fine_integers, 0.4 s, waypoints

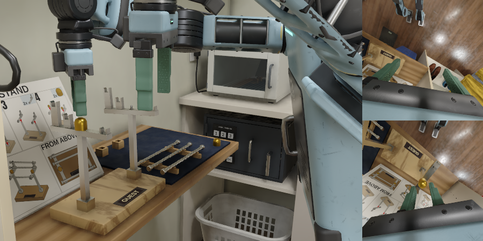R 520 43 258, -2 1 -100, -53 85 2, 33. L 321 206 334, 0 0 -100, 0 100 0, 110. Base. Camera 181 787 462, 16 -95 -28, -98 -17 2
51971,4286,25836,8639,-30050,-178,3268,32143,20591,33386,19,-31413,4,11000,0,0,0

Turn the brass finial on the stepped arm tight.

51990,4261,25877,20010,-24135,-265,3268,32146,20586,33386,21,-31415,2,11000,0,3,-3
